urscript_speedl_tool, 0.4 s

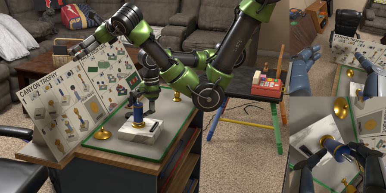R -31 689 1411, -39 86 34, -64 -51 57, 54, tips 0 -36 146, 12 35 147, -12 35 146. L -220 386 1239, -80 57 17, 20 0 98, 87, tips 0 53 146, 12 -51 147, -12 -52 147. Base. Camera 1614, 0 41 91, 100 1 0

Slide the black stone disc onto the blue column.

speedl(in_tool([-0.006, 0.003, 0.002, 0.01, 1.08, -1.78]), a=5) # right
rq_move(145) # right
set_thumb([0.000, 0.000, 0.000]) # right
set_index([0.000, 0.000, 0.000]) # right
set_middle([0.000, 0.000, 0.000]) # right
speedl(in_tool([0.000, 0.000, 0.000, 0.00, 0.00, 0.00]), a=5) # left
rq_move(78) # left
set_thumb([0.000, 0.000, 0.000]) # left
set_index([0.000, 0.000, 0.000]) # left
set_middle([0.000, 0.000, 0.000]) # left
set_base([0.000, 0.000, 0.000])
